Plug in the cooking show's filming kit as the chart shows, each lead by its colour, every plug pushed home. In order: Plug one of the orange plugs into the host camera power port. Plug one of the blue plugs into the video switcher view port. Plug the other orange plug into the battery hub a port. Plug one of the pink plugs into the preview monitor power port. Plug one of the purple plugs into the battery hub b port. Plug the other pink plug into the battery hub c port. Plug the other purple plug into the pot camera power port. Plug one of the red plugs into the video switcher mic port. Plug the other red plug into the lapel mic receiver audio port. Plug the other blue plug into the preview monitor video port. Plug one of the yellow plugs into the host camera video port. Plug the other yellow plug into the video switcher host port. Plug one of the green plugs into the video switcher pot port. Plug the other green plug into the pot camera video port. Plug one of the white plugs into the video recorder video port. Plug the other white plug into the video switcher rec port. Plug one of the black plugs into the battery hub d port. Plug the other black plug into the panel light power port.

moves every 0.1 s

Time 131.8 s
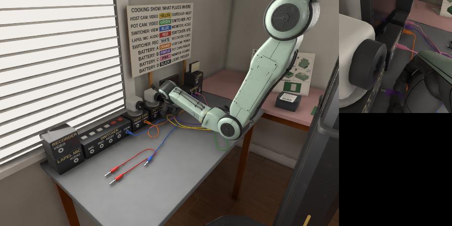C529 R502653517467593517567510573000t522541629i526566632m508554575r486552567e568612425

R496499504i502488493
R498499502
R498500502
R497500502t503514493i503487493m500500501
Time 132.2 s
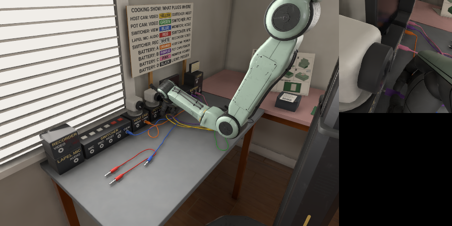C529 R501653518467593517567511573000t522541629i524566632m508554575r486552567e566611427

R498500502t502513494i502488494
Rt502514493i502487492
Rt502516492i500485490
Rt503515492i503485491
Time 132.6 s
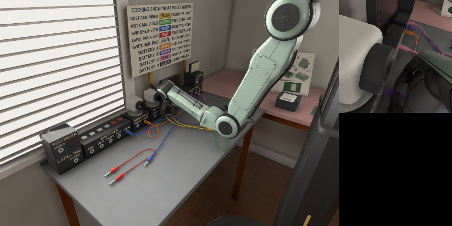C529 R501653518467593517567511573000t522542629i526567632m508554576r486552567e566611427

Rt503513493i503487492m500500499
Rt502516492i501484490
Rt503518490i500482488
Rt503520489i498480486
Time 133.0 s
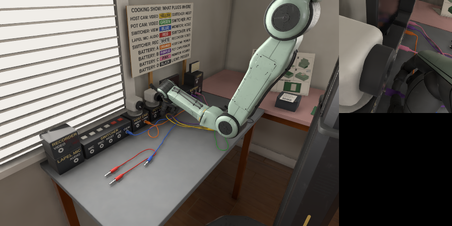C529 R500653518467593517567511573000t521542629i526567632m508554575r486552567e566611427

Rt505522487i502478484m500500501
Rt505518490i503482488m500501500
Rt504513493i503486491m500501499r500500499
Rt504512494i502488492
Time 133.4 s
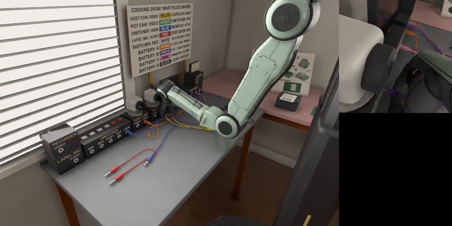C529 R500653518467593517567511573000t521542629i525567632m508555575r486552567e566611427

Ri502488493
Rm500499501
R499499501
R497499502
